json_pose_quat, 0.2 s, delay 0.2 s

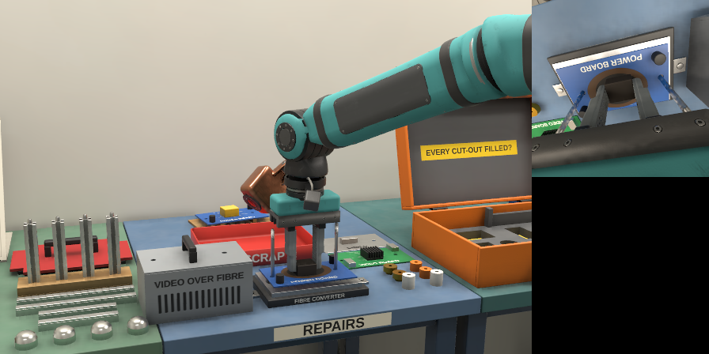R 579 114 51, 0 0 -100, 17 99 0, 35. Camera -357 670 454, 87 -45 -23, -46 -89 0
{"arm": {"position": [0.579, 0.114, 0.051], "rotation": [0.001, -0.085, -0.996, 0.001], "gripper": 0.035}}

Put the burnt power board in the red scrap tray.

{"arm": {"position": [0.579, 0.115, 0.079], "gripper": 0.025}}
